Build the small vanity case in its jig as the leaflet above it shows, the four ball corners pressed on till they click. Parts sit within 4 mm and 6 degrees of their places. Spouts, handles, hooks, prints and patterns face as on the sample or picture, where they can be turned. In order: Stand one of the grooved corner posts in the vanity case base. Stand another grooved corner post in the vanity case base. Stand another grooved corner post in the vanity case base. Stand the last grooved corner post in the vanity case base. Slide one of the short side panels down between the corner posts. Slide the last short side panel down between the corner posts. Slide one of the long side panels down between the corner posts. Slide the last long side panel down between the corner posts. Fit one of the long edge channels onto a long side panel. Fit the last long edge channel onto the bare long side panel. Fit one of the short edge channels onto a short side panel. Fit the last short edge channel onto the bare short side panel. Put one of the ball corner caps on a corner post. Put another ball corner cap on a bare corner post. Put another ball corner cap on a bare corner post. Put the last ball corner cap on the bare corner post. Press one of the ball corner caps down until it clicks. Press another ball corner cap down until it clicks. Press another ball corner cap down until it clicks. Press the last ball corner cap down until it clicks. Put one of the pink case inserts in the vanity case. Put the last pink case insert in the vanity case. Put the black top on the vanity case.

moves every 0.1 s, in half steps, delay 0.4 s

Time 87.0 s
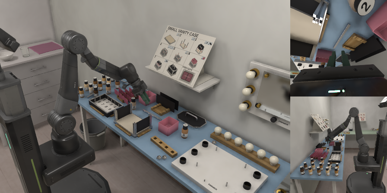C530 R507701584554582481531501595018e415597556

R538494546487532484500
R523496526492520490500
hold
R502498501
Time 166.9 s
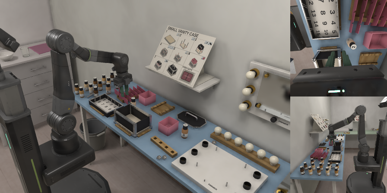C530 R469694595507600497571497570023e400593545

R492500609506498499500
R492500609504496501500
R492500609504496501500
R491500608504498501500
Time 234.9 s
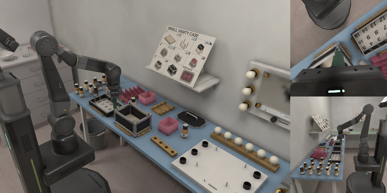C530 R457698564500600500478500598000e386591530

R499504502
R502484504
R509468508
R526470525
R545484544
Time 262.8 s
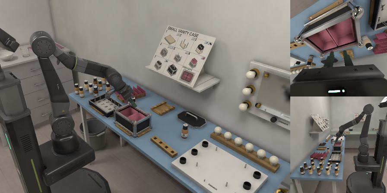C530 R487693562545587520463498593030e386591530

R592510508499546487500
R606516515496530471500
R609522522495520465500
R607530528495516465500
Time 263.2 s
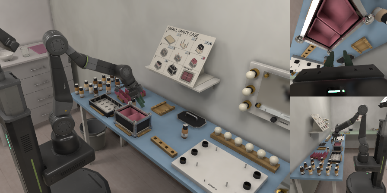C530 R500691561545589500507497600030e399592538

R605534532494514467500
R603536530493514468500
R604532526490516466500
R602530522490520466500
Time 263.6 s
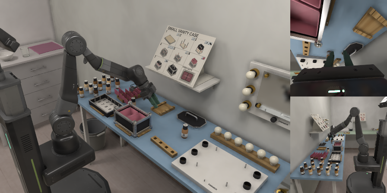C530 R522695564556582485532495595030e417596548

R596528516495524482500
R588526507503528500500
R580524500509532511500
R574522495511534515500
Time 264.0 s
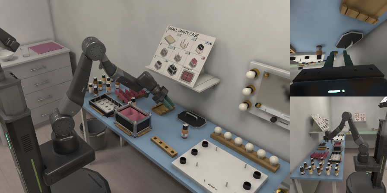C530 R542701569569568475540493591030e438607558

R559516492511530512500
R540508491509524508500
R519500494
R504498498502504501500
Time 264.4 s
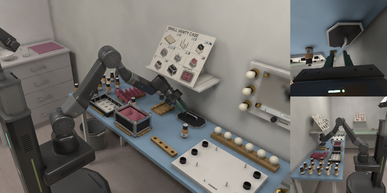C530 R562708572568561460557491582030e455622567

hold
hold
hold
hold
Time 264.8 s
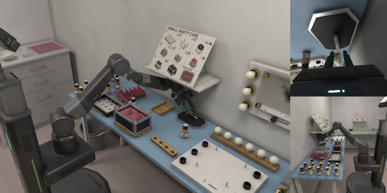C530 R574711570553570452573491568030e464633570

hold
R497496500
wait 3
R494510501500498500500
R492524504
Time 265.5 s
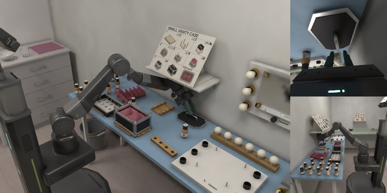C530 R574711570553570452573491568030e464633570

R495530504500498500500
R497526500
R498514499
R497504500
hold
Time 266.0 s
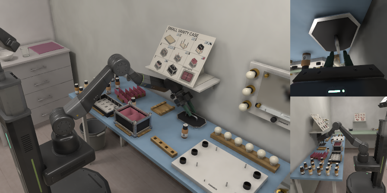C530 R573713571553570453573491568030e464633570

hold
R498498499500500500470
hold
hold
hold
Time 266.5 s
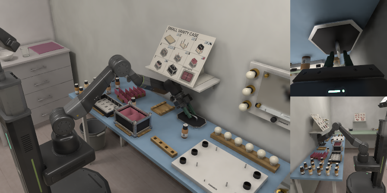C530 R573717571553570453572491569030e465635571

hold
hold
hold
hold
R494486498
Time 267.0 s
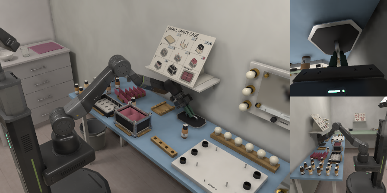C530 R573717571553570453572491569010e465635571

R491474496
R491476496
R494486498500500500500
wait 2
R477494494500484500500
R453492487500466500500
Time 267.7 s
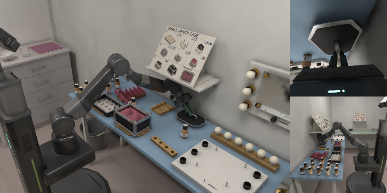C530 R572714570553570453572491569010e464632570

R432484482500456500500
R421482484500452500500
R415476492500452500500
R413470498500456500500
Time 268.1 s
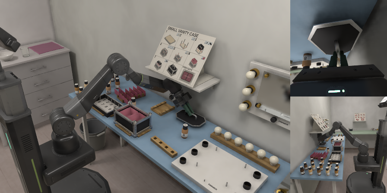C530 R571714570555571455569492572010e462630569

R413466503500474500500
R414462504500494500500
R420456510500508500500
R424450515500514500500
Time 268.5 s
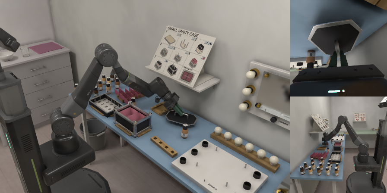C530 R555711567567570476541491591010e448613558

R425448521500516500500
R426446522500516500500
R427444520500516500500
R425446516500518500500
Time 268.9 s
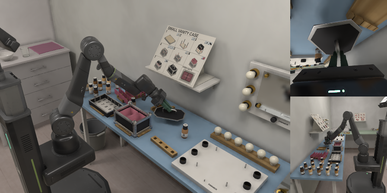C530 R537703568569571483532491594010e433603553

R422448504500522500500
R423452488500526500500
R431468459500532500500
R441486437500536500500
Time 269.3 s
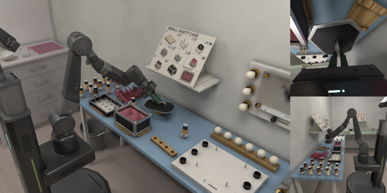C530 R522693572567571476542491590010e418597552

R445500432500534500500
R443508438498528499500
R440512453498518499500
R438512469
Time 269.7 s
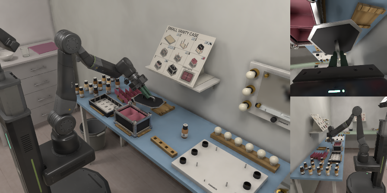C530 R506684570561571464557491581010e407594548

R447508482
R458506490
R478504497
R493500500
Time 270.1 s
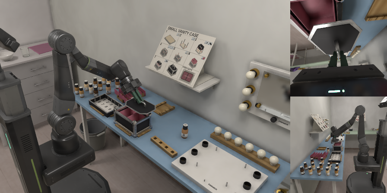C530 R494686557554570453572491569010e401592543

hold
hold
hold
hold
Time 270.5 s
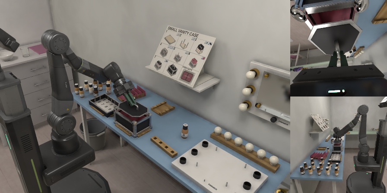C530 R485688554553570453572491568010e396592539

R500500500
hold
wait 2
R494506505
R488512511
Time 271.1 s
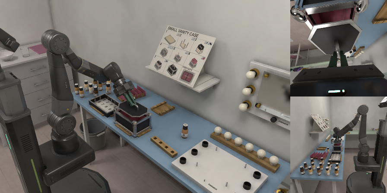C530 R485688554553570453572491568010e396592539

R489514509
R495514504
R499514502
R500514500
R500514500
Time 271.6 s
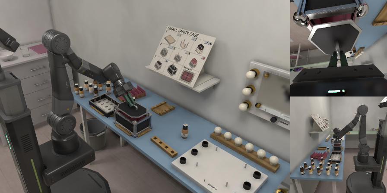C530 R484690556553570453572491568010e397592540

R498514499
R498512499
R500512500
hold
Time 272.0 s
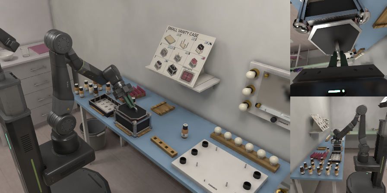C530 R484693556553570453573491568010e398592542

hold
hold
R497498500500500500521
R498500499
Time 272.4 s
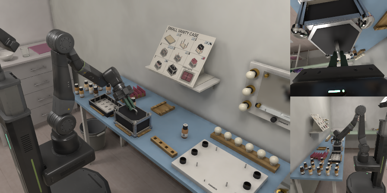C530 R484696556553570453572491568010e400592544

hold
R500500500
hold
hold
hold
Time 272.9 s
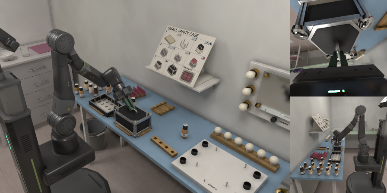C530 R484696556553570453572491568010e400592544

hold
R498484499
R497468498502500501500
R492462497502496504500
R487462498506488509500
R475458497509478518500
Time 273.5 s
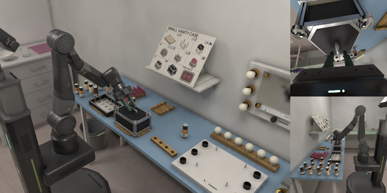C530 R484696556553570453572491568031e400593544

R466454496513470526500
R461454497514466532500
R462458498512468532500
R470466498508474527500
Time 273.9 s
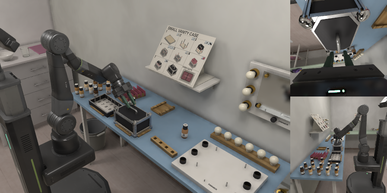C530 R482689556552573456570492571031e394591538

R478476500506482519500
R488488499503490509500
hold
hold
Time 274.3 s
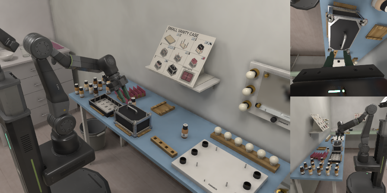C530 R474680555543587475553498585031e380592524

hold
hold
hold
hold
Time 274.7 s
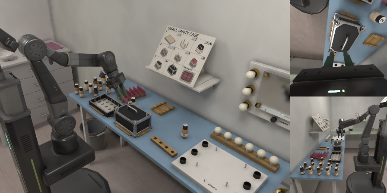C530 R472676555538591482545499589031e376592521

hold
hold
hold
hold
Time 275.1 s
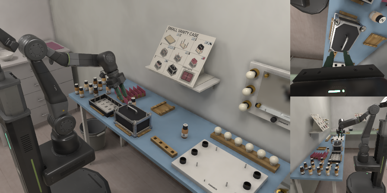C530 R472677555538591481546500589031e376592521

hold
hold
hold
hold
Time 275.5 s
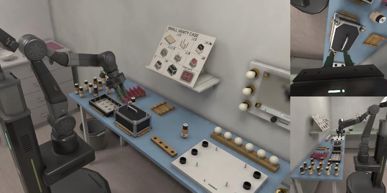C530 R472677555538591481546500589031e376592521

done
